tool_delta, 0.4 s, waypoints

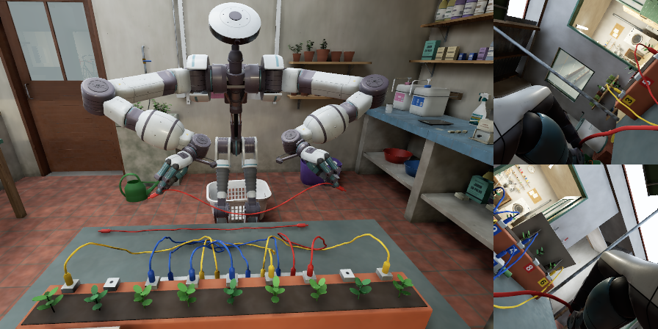R -304 429 792, -51 70 -50, -9 -62 -78, 0, tips 20 49 154, 24 69 156, 8 55 89. L 321 417 824, 56 71 -44, -18 62 77, 0, tips 20 -47 153, 25 -69 156, 9 -54 89. Base. Camera 602, 0 39 92, 100 0 0

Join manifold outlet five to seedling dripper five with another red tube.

R526518475494528520501t502507498i501492497m500500500 L505473485506529480500t502493498i501508498m500500500 B500500500
